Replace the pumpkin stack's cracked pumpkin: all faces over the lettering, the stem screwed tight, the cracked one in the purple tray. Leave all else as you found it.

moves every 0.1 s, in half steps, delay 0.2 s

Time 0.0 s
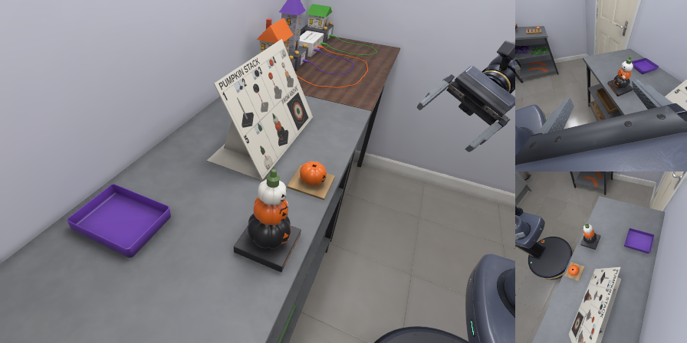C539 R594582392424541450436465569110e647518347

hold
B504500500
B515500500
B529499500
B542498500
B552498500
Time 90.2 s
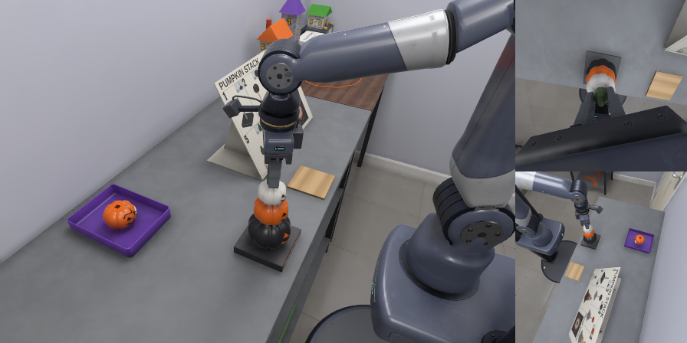C539 R512608379500600500498500600026e589519364

R501500502500492500500
R501500502500454500500
R502500501500412500500
R500498500500394500500
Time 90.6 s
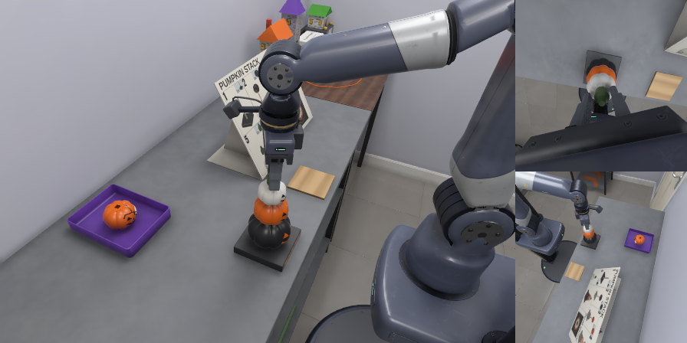C539 R512608379500600500495500600034e589519364

R500498500500392500500
R502500501500390500500
R502500501500390500500
R501498502499392502500
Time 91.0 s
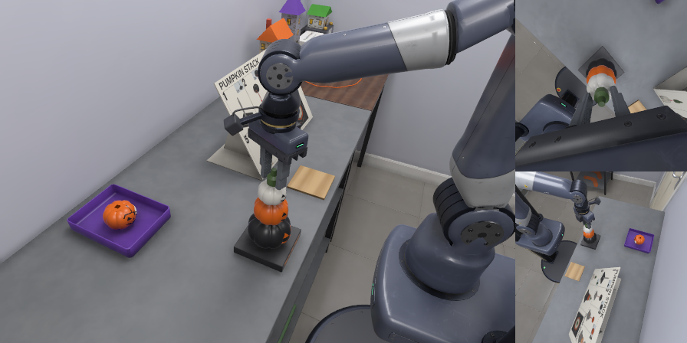C539 R512608379500600500429500571034e589519364

R501498502500390500500
R502500501500390500500
R500500500500388500500
R502500501500390500500
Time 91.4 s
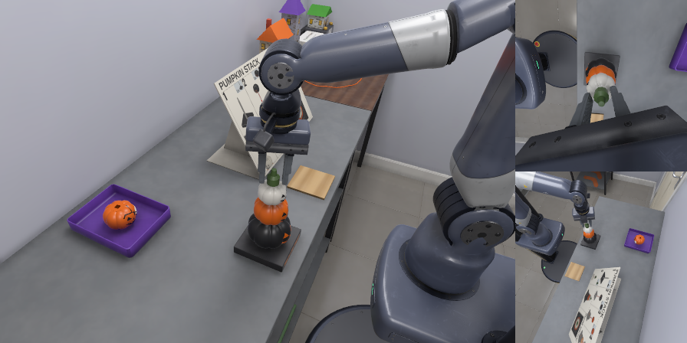C539 R512608379500600500400500496034e589518364

R502500501502392501500
R502500501502392501500
R502498501500392500500
R499498502500390500500
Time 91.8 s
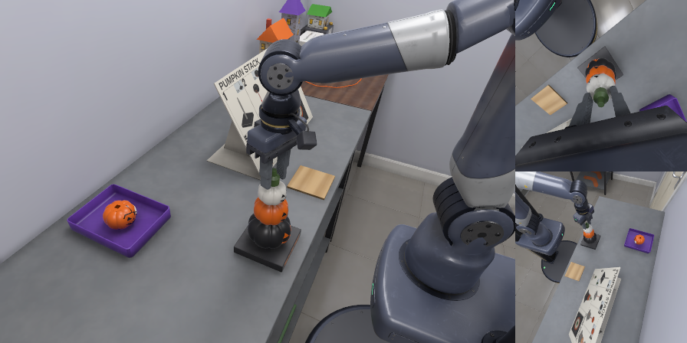C539 R512608379500600500437500422034e589518364

R499500502500390500500
R502500501500390500500
R502498501500390500500
R502498501502390501500
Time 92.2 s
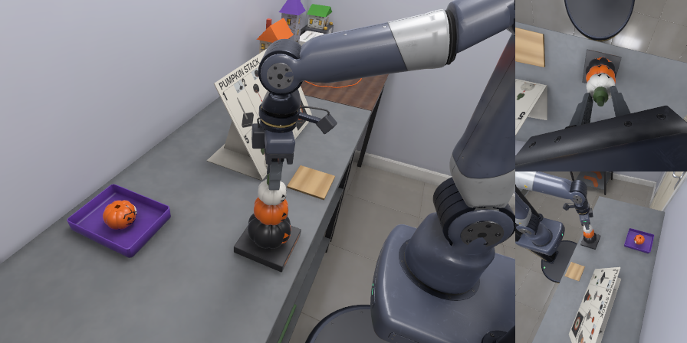C539 R512608379500600500515500401034e589519364

R502500501502390501500
R502500501500390500500
R500500500500398500500
R499500502500436500500
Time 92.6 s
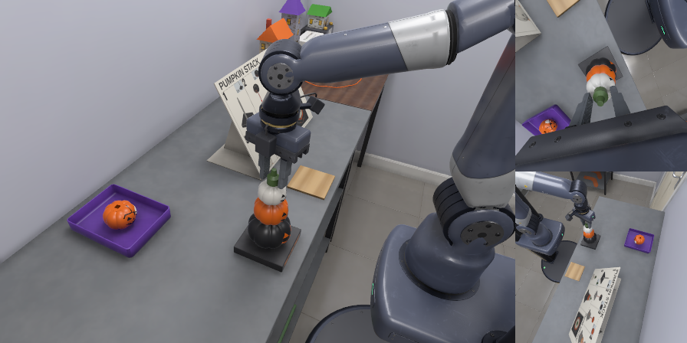C539 R512608379500600500584500445034e589518364

hold
R502498501
R502498501500500500479
hold
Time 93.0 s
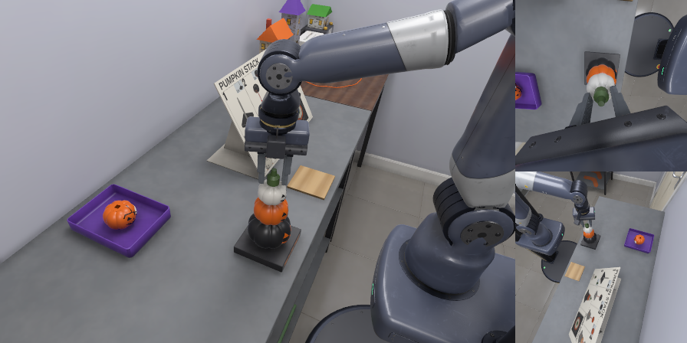C539 R512608379500600500600500492034e589519364

hold
hold
hold
hold
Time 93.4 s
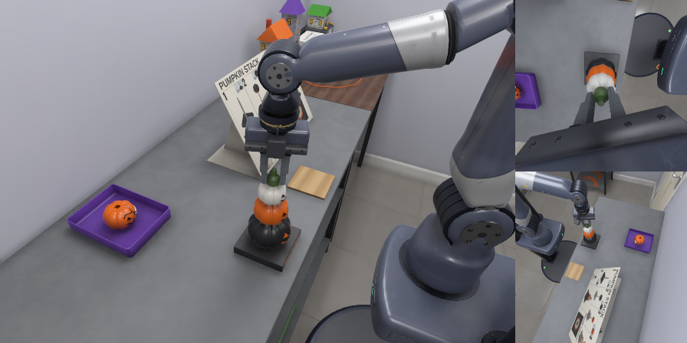C539 R512608379500600500600500492025e589519364

R502500501499544502500
R502500501499586502500
R502500501500600500500
R502500501500602500500
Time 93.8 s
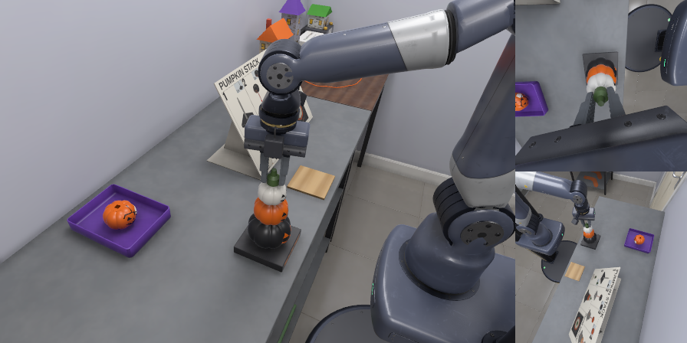C539 R512608379500600500595500470025e589519364

R502500501500600500500
R502500501500600500500
R502500501500600500500
R502500501500602500500
